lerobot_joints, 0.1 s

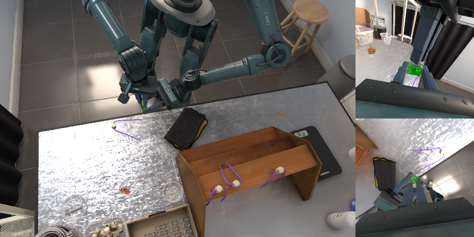R joints 77 -12 -96 52 -94 75 44, 472 138 162, -3 10 -99, 35 -93 -10, 9. L joints 19 51 -66 104 -65 -22 113, 471 139 124, 83 -51 -25, -52 -85 1, 37. Torso joints 470. Camera 817 407 883, -43 -16 -89, -51 85 10
{"right_j1.pos": 77.1, "right_j2.pos": -12.5, "right_j3.pos": -96.4, "right_j4.pos": 51.9, "right_j5.pos": -93.6, "right_j6.pos": 75.3, "right_j7.pos": 44.1, "right_grip.pos": 9, "left_j1.pos": 19.3, "left_j2.pos": 50.8, "left_j3.pos": -65.6, "left_j4.pos": 104.3, "left_j5.pos": -65.0, "left_j6.pos": -22.1, "left_j7.pos": 112.6, "left_grip.pos": 33, "t1.pos": 470.2}

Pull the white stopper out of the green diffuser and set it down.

{"right_j1.pos": 77.3, "right_j2.pos": -12.7, "right_j3.pos": -96.3, "right_j4.pos": 51.3, "right_j5.pos": -93.2, "right_j6.pos": 75.7, "right_j7.pos": 39.7, "right_grip.pos": 0, "left_j1.pos": 19.4, "left_j2.pos": 50.8, "left_j3.pos": -65.8, "left_j4.pos": 104.3, "left_j5.pos": -64.7, "left_j6.pos": -22.1, "left_j7.pos": 112.3, "left_grip.pos": 25, "t1.pos": 470.2}
